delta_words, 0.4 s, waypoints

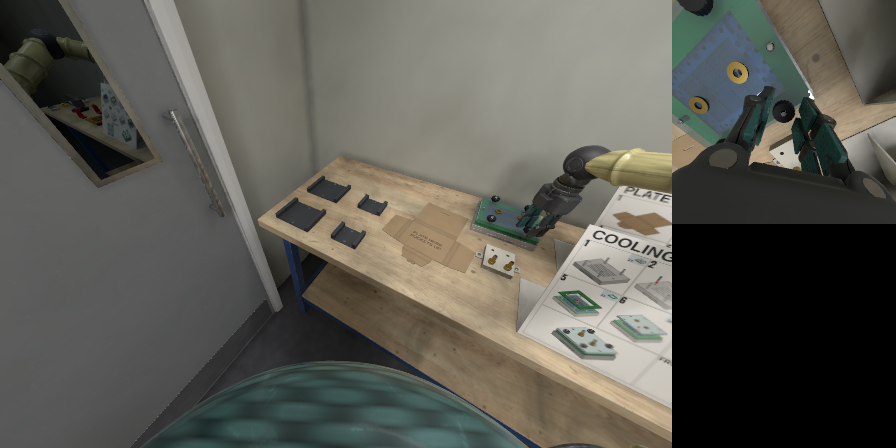R 637 517 517, 0 100 0, 10 0 -99, 35. Base. Camera 598, 0 70 72, 100 0 0

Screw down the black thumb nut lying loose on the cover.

R right 0 ccw 46 B500500500
